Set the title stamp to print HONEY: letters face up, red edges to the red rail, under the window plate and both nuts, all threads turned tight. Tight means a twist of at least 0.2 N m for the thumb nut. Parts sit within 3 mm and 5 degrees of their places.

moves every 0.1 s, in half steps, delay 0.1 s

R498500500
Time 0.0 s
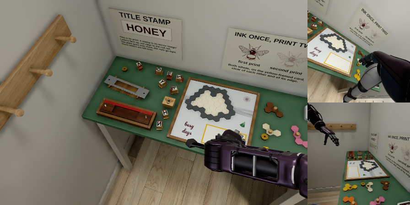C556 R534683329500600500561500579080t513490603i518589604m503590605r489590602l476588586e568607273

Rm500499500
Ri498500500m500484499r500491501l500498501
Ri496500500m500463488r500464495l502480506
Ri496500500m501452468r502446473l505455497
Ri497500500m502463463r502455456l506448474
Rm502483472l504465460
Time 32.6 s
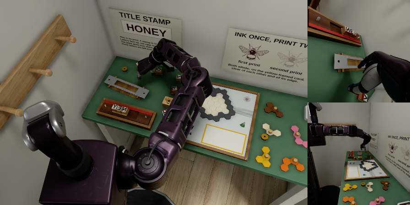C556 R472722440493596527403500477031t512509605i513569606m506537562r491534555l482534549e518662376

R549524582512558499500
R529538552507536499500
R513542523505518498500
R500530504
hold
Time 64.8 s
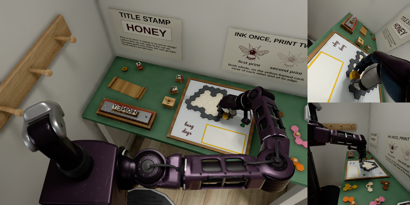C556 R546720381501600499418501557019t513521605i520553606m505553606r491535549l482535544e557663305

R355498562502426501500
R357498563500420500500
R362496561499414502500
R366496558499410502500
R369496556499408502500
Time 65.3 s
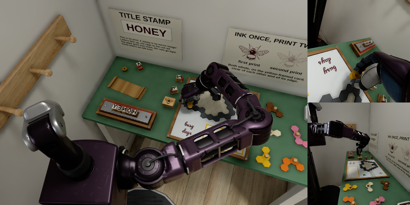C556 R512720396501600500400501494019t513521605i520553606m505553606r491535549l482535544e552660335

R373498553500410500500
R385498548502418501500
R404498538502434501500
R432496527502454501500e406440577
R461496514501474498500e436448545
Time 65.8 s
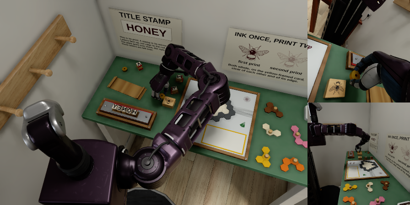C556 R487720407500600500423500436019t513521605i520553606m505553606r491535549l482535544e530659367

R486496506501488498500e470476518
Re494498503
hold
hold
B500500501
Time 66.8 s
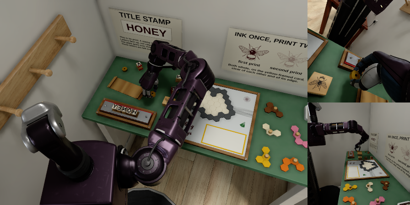C556 R475720411500600500436500423019t513521605i520553606m505553606r491535549l482535544e518652377

B494494567
B494493573
B494494576
B494494576
B494494572
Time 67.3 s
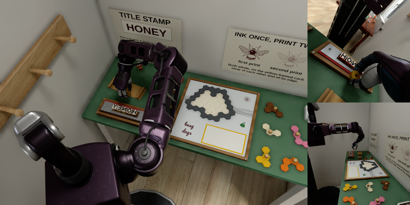C556 R447720414500600500458500409019t513521605i520553606m505553606r491535549l482535544e498652391

B494494567
B495496556
B496497545
B497498532
B498498517
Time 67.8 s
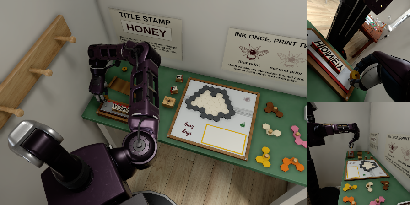C556 R423720410500600500478500402019t513521605i520553606m505553606r491535549l482535544e477652399

hold
hold
hold
hold
R498518497
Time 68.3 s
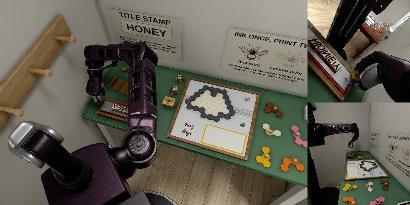C556 R422720410500600500480500402019t513521605i520553606m505553606r491535549l482535544e474652400

R500538496
R500550496
R500544496
R501528497
R503514498
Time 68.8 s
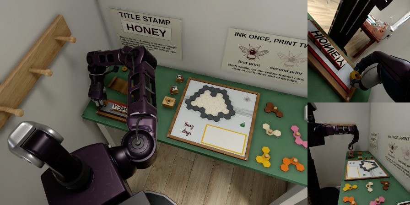C556 R422729409500600500480500402019t513521605i520553606m505553606r491535549l482535544e473658400

R503504498
R501502495
R500500493
R496500493
R492500495
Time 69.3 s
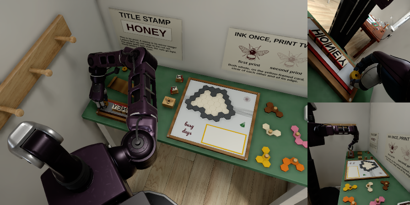C556 R422730409500600500480500402019t513521605i520552606m505552605r491535549l482535544e474659400

R493500500
R495502503
R499502505
R504500502t500507499i500496499m500497499e497494499
R506498499r500500501l500500501
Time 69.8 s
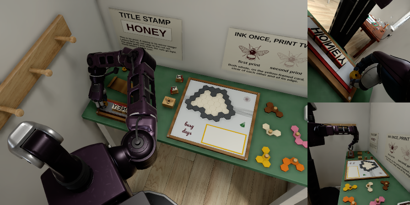C556 R421730410500600500480500402019t514521605i520553606m505553606r491535549l482535544e473659400

R502500496i500495498m500496498
R500502496t500508498
Rt501509498i499495498m500495498
R498502497r500500499l501500499
R498502497
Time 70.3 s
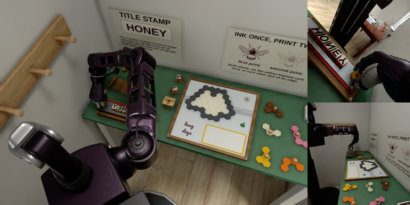C556 R422730409500600500480500402018t513521605i520552605m505553605r491535550l482535545e473658400

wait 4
R501500497
hold
hold
R501500497500512500500t502510498
R501500497500528500500m500495498r500501499l500500499
R501500497500566500500
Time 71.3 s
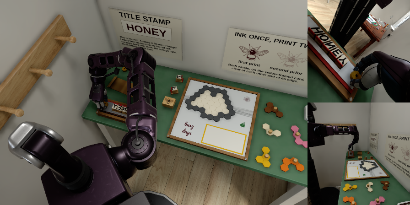C556 R422731409500600500478500403018t513521605i520552605m505553605r491535549l482535544e473659400

R501500497500600500500t502511497m499494498e597508491
R501500497500622500500r500500499
R501500497500624500500e603498478
R499498498501614502500t503510498i499495499
R497500499501602502500
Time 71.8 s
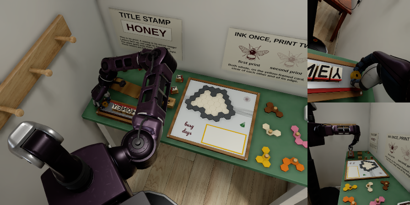C556 R422731409501600500416501446018t512522604i520552605m505553605r491536547l482535543e492658398

R496500498501588502500e496424493
R499500498501566502500
R501498497500546500500e473440497
R500500496497534499500e499486498
R500500496498534501500
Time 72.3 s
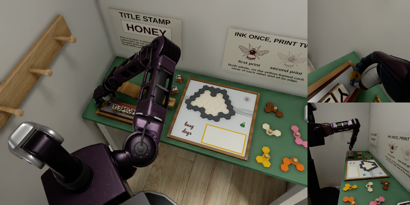C556 R421731409501600501400500509018t514522605i520552606m505553605r491536547l482535543e493644396

R501500497500536500500
R500500500502536499500
R500500500500538500500
R501500497500562500500
R502500499500596500500
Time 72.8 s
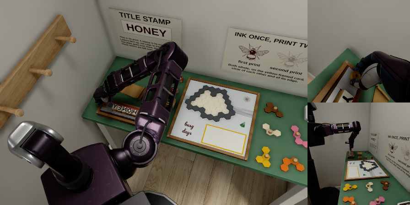C556 R421731409500600500407501537018t514522605i520552606m505553605r491536547l482535543e500652395

R501500502502620499500e469546514
R500500500502626499500e430520523
R499500498502628499500t500509497l500501500
R498502497500626500500
R501500497502612499500e353410510
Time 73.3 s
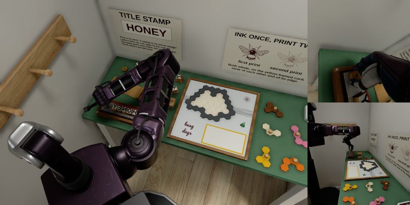C556 R422731410500600499463501593018t514522605i520552606m505553606r491536547l482535543e490661398

R503498501502590496500e365400496
R502496499502558496500e413444491
R502498499501528497500
R502498499
hold
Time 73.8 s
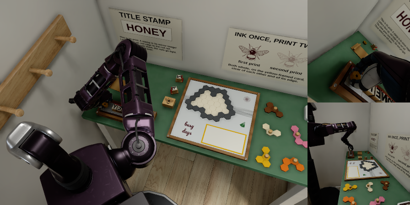C556 R422731410500600501536499593018t513521604i520551605m505553605r491536547l481535543e466647399

hold
R500498496500492500500t500506499i499498499m500497499e498488497
R499498494500482500500t500501500i500499500m500499500e502482496
R500498493499460498500t500498500i500502500m500502500
R500498496499440498500t500496500i500503500m500504500
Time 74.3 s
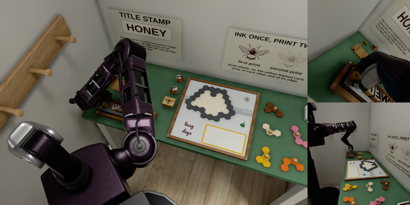C556 R422731410500600501532500595019t514521604i520552606m505553606r491536547l481535543e466645398

R500500496498414501500t499495500i500504500m500505500e581504503
R500498496498396501500m500504500e617532501
R502500496500386500500t499500500i500503500m500503500e642554493
R502500499501382502500t500502500e638560481
R500498500501382502500i500504500m500502500r500500501l500500501e613548475
